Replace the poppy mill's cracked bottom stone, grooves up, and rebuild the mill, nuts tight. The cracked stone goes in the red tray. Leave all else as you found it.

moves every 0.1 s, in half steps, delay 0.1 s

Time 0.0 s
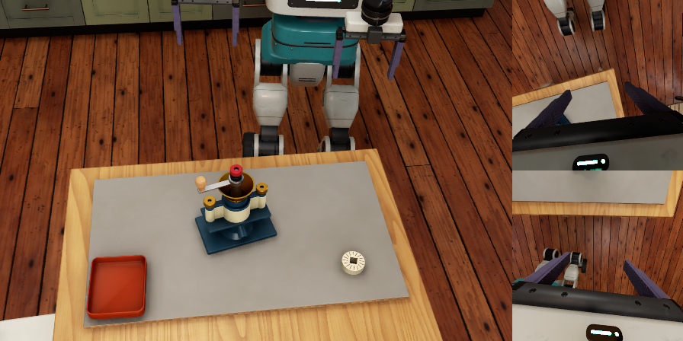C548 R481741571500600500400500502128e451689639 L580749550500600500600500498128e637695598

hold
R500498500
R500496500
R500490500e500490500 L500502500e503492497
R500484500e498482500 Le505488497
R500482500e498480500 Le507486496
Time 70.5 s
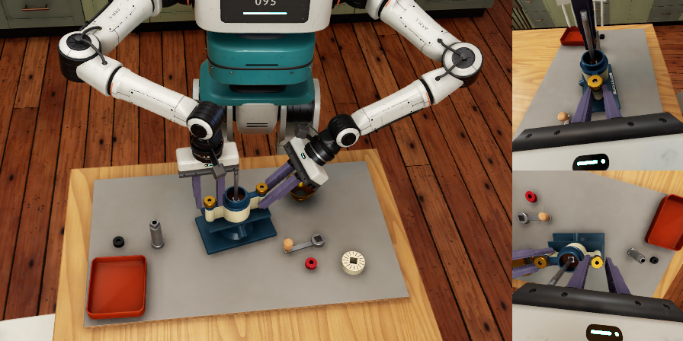C548 R486781471500600500400500492037e420702505 L515791482430566475466500594022e627716522

R502500500500606500500
R500500500500606500500e500498500
R500502500500608500500
R500500500500608500500
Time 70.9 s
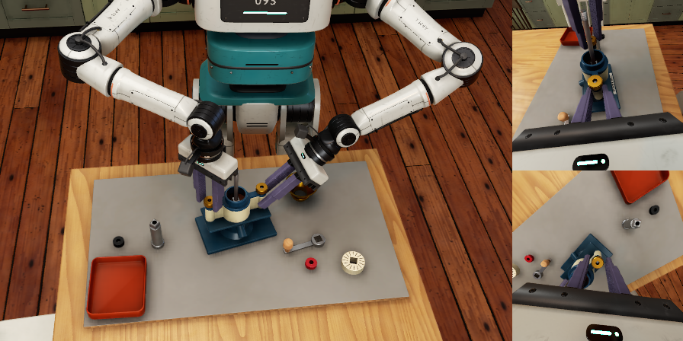C548 R486781471500600500419500559037e420703505 L515791482430566475466500594022e627716522

R500500500500608500500
R500500500498608500500
R500500500498606500500e500500500
R500500500500606500500
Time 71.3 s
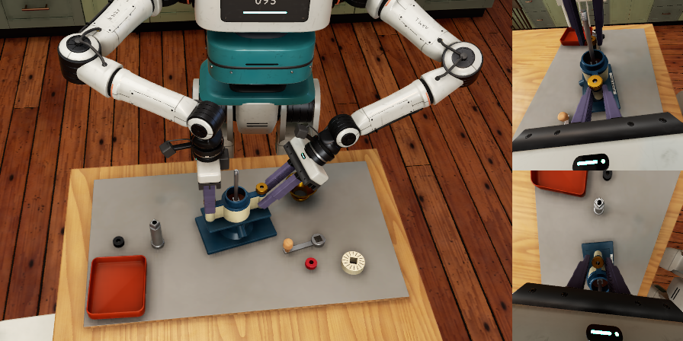C548 R486781472500600500500500600037e420704505 L515791482430566475466500594022e627716522

R500500500500608500500
R500500500500608500500
R502500500500608500500e498494500
R500500500500608500500
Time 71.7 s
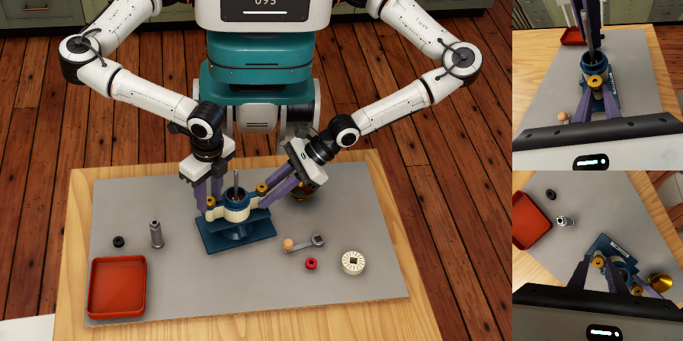C548 R486781472500600500573500568037e420704505 L515791482430566475466500594022e627716522

R500500500500606500500
R500500500498606500500
R500500500498608500500
R500500500500608500500
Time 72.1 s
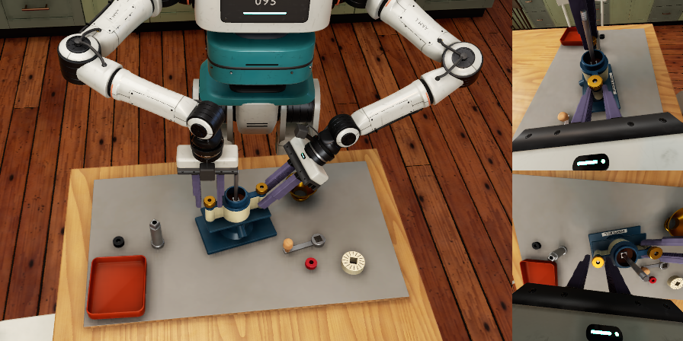C548 R486781472500600500600500493037e419704505 L515791482430566475466500594022e627716522

R500500500500608500500
R500500500500608500500
R500500500500606500500
R500502498500606500500e500500500
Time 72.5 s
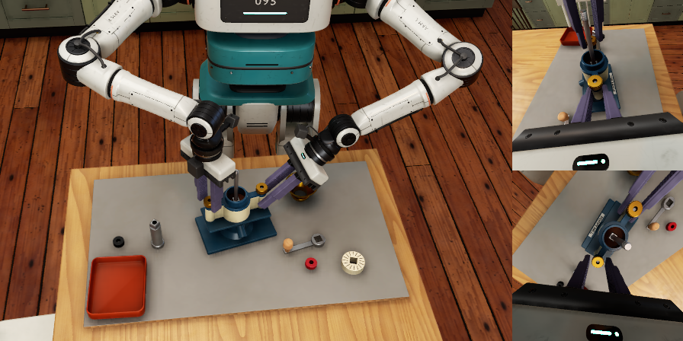C548 R486781472500600500562500422037e419705506 L515791482430566475467500594022e627716522

R500502500500608500500
R500500500500602500463
R500500500500566500500
R500500500500528500500
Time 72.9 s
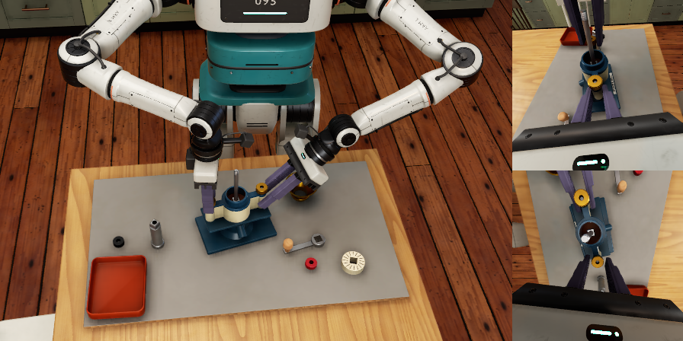C548 R486781472500600500491500400037e419706506 L515791482430566475467500594022e627716522

hold
R500500500500494500500
R500500498500454500500
R500500498500414500500
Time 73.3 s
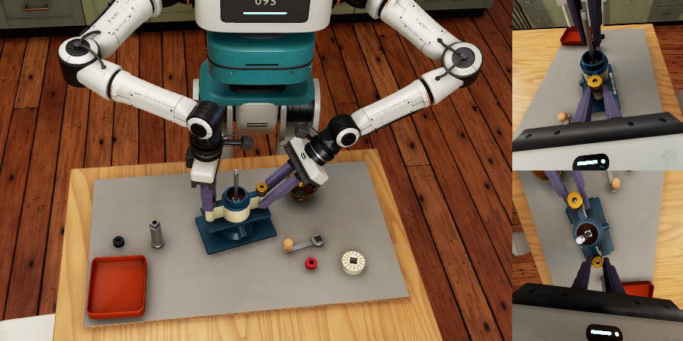C548 R486781472500600500491500400026e419706506 L515791482430566475466500594022e627716522

R500500498500396500500e503488497
R500500500500392500500
R500500500500392500500
R500500500500392500500
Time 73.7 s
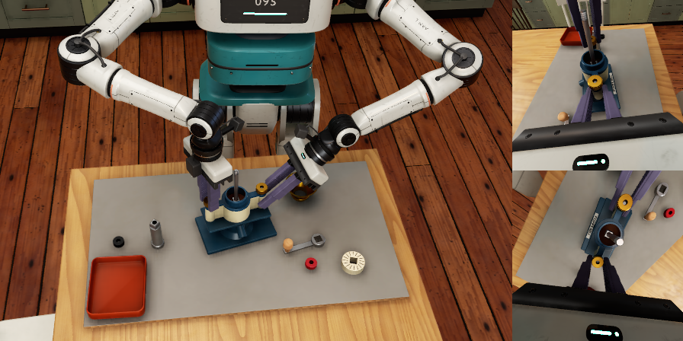C548 R486781472500600500564500424026e419705506 L515791482430566475467500594022e627716522

R500500500500392500500
R500500500500392500500
R500500500500392500500
R500500500500392500500
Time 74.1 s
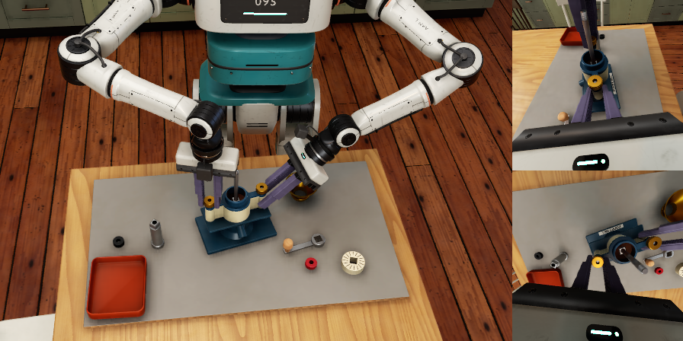C548 R486781472500600500600500496026e419705505 L515791482429566475467500594022e627716522

R498500500500392500500e500494500
R498500500500392500500
R498500500500392500500
R498500500500392500500
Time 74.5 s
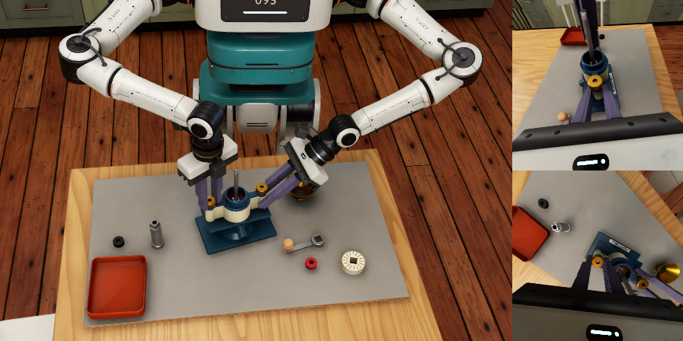C548 R486781472500600500570500571026e419704505 L515791482429566475467500594022e627716522

R498500500500392500500
R498500499500392500500
R498500499500392500500e498492500
R498500499500394500500
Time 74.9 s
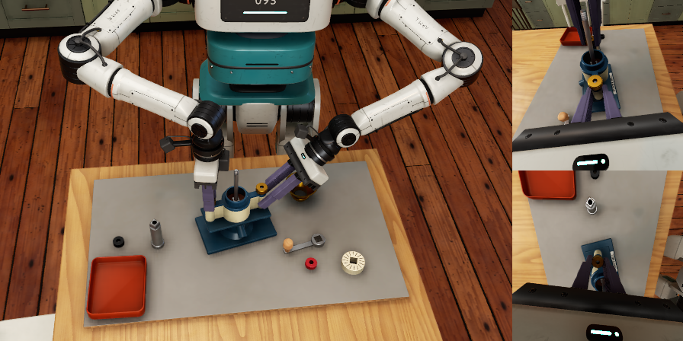C548 R486781472500600500495500600026e420704505 L515791482429566475467500594022e627716522

R498500499500394500500
R498500499500392500500
R498500499500392500500
R498500499500392500500
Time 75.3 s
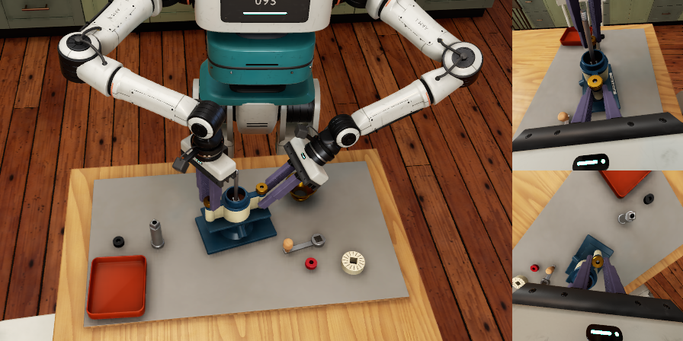C548 R486781472500600500430500572026e420703505 L515791482429566475467500594022e627716522

R498500499500392500500
R498500499500392500500e500494500
R500500498500392500500
R500500498500392500500
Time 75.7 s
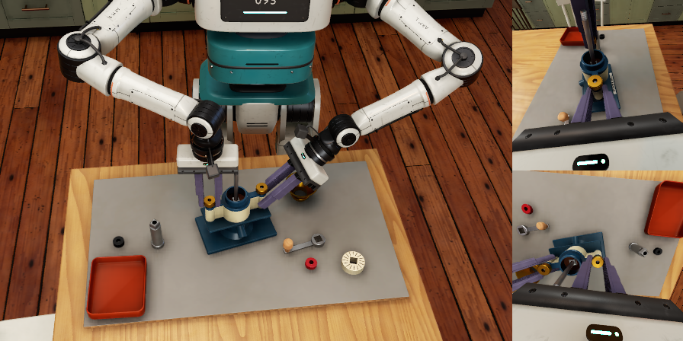C548 R486781472500600500401500487026e419702505 L515791482430566475467500594022e627716522

R500500498500392500500
R500500498500400500500
R500500498500438500500
hold
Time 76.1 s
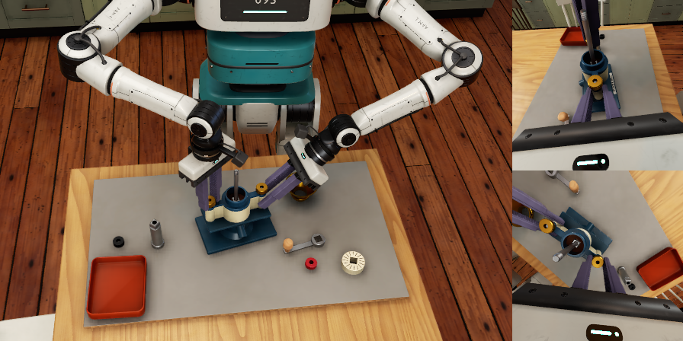C548 R486781472500600500437500422026e419702505 L515791482430566475467500594022e627715522

hold
hold
R500500498500498500511
R500500498500504500500
R500500498500544500500
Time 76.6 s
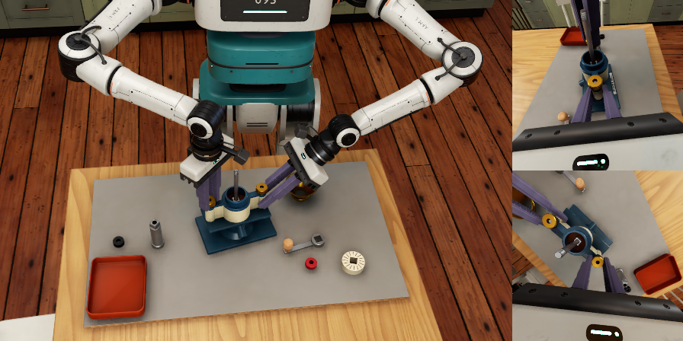C548 R486781472500600500440500420026e419702505 L515791482429566475467500594022e627715522

R500500498500586500500e500498500
R500500500500604500500
R502500500500606500500
R502502501500606500500
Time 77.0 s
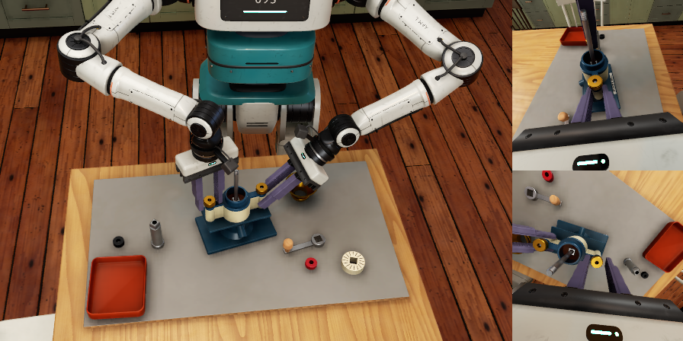C548 R486781471500600500408500461037e419702505 L515791482429566475467500594022e627715522

R500500500500608500500e498498500
R500500500500608500500
R500500500500608500500
R500500500500608500500
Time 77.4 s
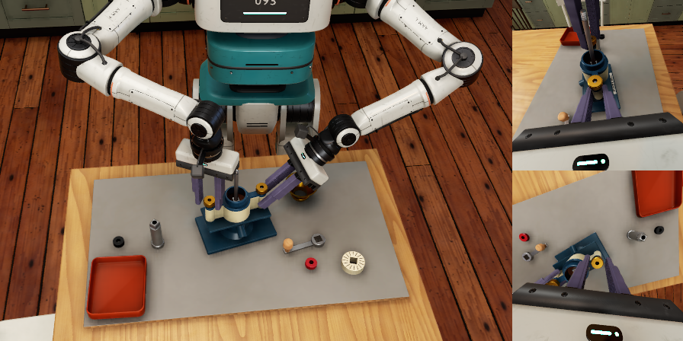C548 R486781471500600500409500542037e420702505 L515791482429566475467500594022e627716522

R500500500500606500500
R500500500500606500500e500496500
R500500500500608500500
R502500500500608500500
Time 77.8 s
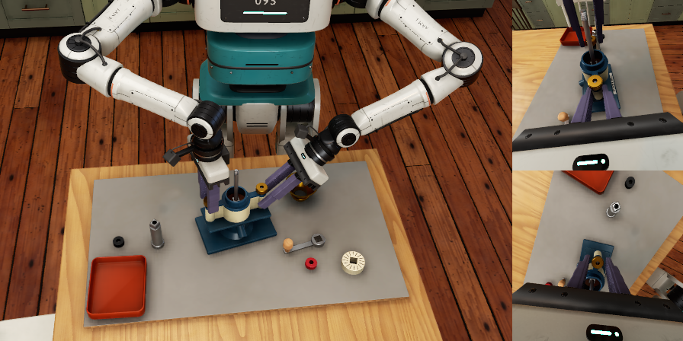C548 R486781472499600500468500595037e420703505 L515791482429566475467500594022e627716522

R500502500500608500500
R500500500498608500500
R500498500498606500500
R500500500500606500500e498496500
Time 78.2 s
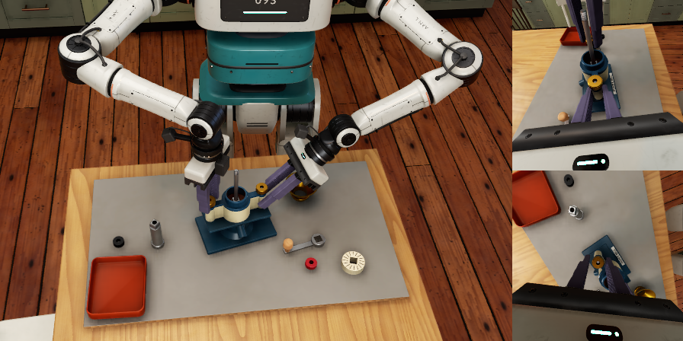C548 R486781472499600500549500587037e420704505 L515791482429566475467500594022e627715522

R500502500500608500500
R502500500500608500500
R502498500500608500500
R500500500500608500500
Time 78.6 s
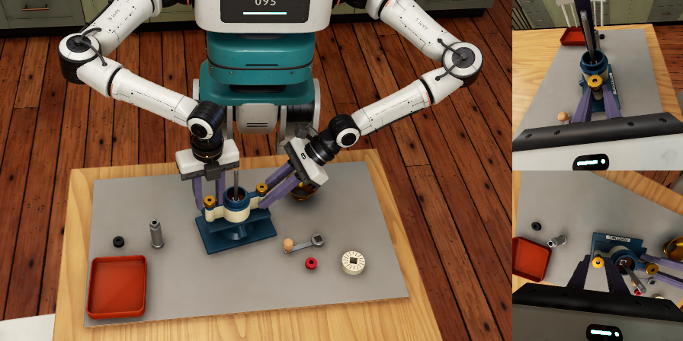C548 R486781472500600500597500523037e420704505 L515791482429566475467500594022e627716522

R500500500498606500500
R500500500498606500500
R500500500500608500500
R500502500500608500500e500498500
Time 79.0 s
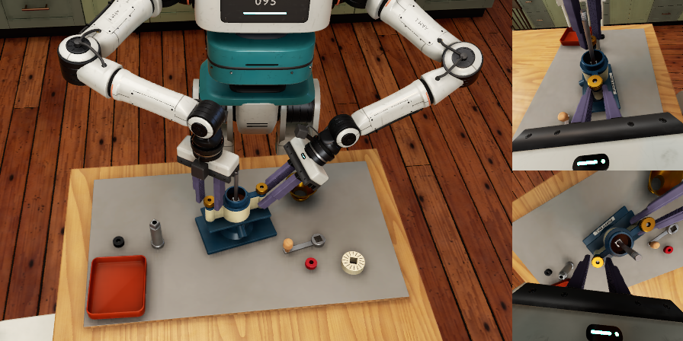C548 R486781472500600500589500454037e419705506 L515791482429566475467500594022e627716522

R500500498500608500500
R500500500500606500500
R500502500500600500463
R500500500500566500500
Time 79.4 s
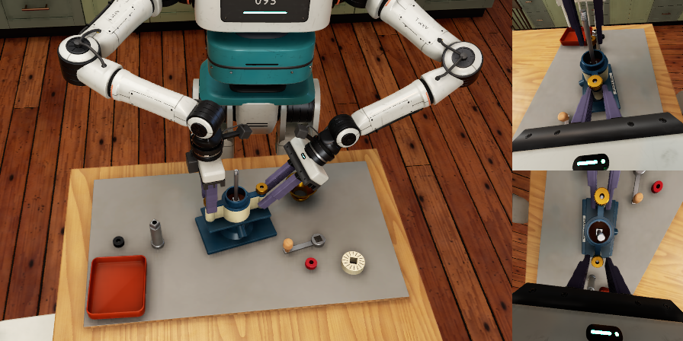C548 R486781472500600500516500401037e419705506 L515791482429566475467500594022e627716522

R500500500500528500500
R500500500500508500500
R500500500500494500500
R500500498500454500500
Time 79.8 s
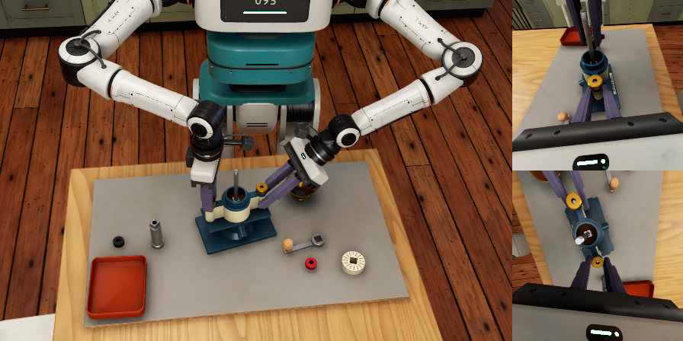C548 R486781472500600500485500401029e419706506 L515791482429566475467500594022e627716522

R500500498500414500500
R500500498500396500500
R500500498500392500500e503488497
R500500500500392500500
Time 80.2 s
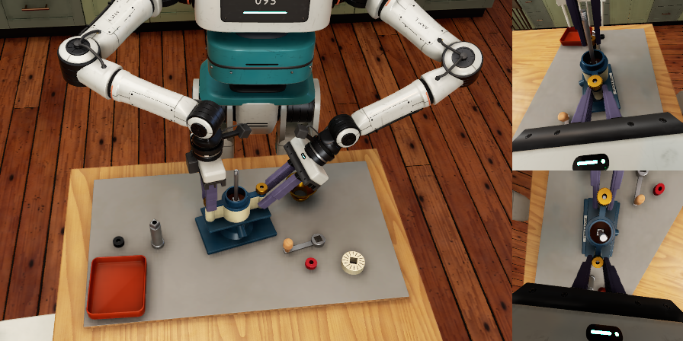C548 R486781472500600500538500408026e419706506 L515791482429566475467500594022e627716522

R500500500500392500500
R500500500500392500500
R500500500500392500500
R500500500500392500500
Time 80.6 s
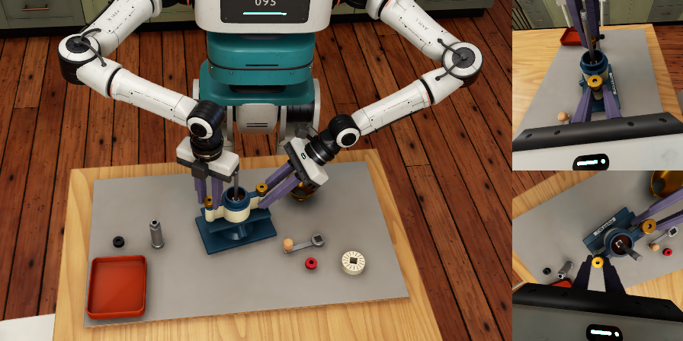C548 R486781472500600500594500466026e419704505 L515791482429566475467500594022e627716522

R500500500500392502500
R498500500500392502500
R498500500500394500500
R498500500500392500500e500492500
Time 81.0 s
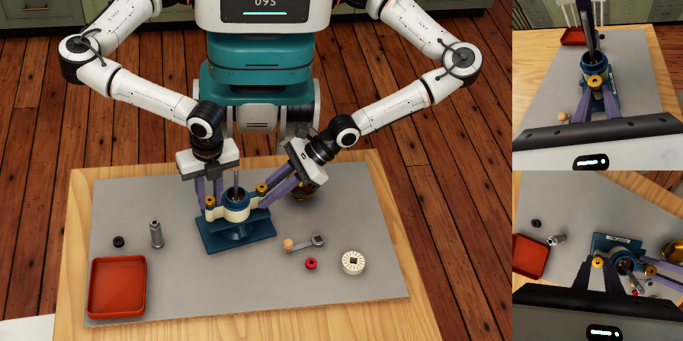C548 R486781472500600500589500546026e419704505 L515791482429566475467500594022e627716522

R498500499500392502500
R498500499500392502500
R498500499500392500500
R498500499500392500500
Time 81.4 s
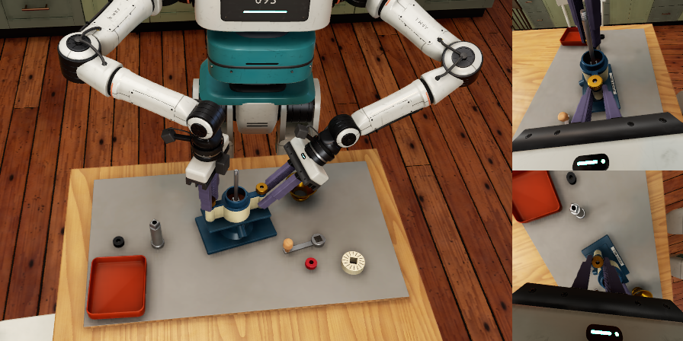C548 R486781472500600500526500597026e419703505 L515791482429566475467500594022e627715522

R498500499500392500500
R498500499500392500500
R498500499500392500500
R498500499500394500500e503490497
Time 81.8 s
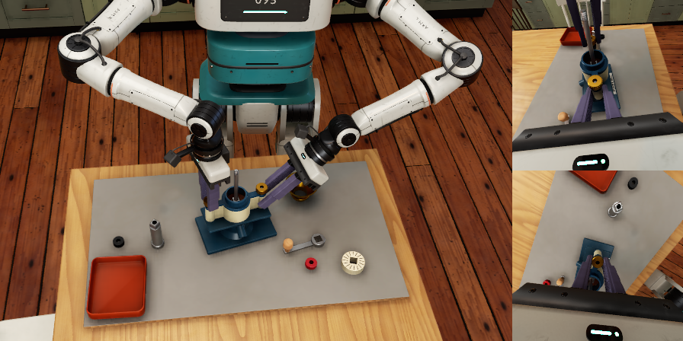C548 R486781472500600500446500584026e419703505 L515791482429566475467500594022e627715522

R498500499500394500500
R498500499500392500500
R500500498500392500500
R500500498500392500500
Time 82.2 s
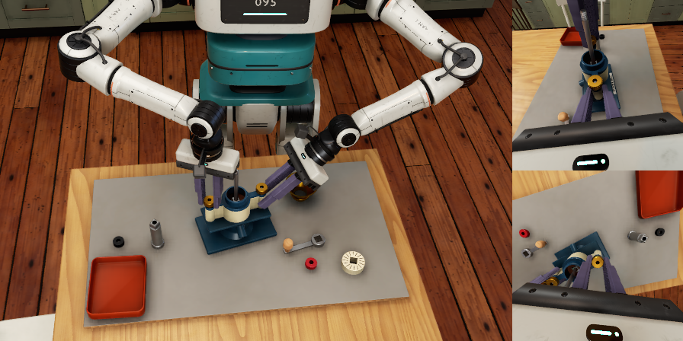C548 R486781472500600500402500518026e420702505 L515791482429566475467500594022e627716522

R500500498500392500500
R500500498500392500500
R500498498500400500500e500492500
R500496498500438500500
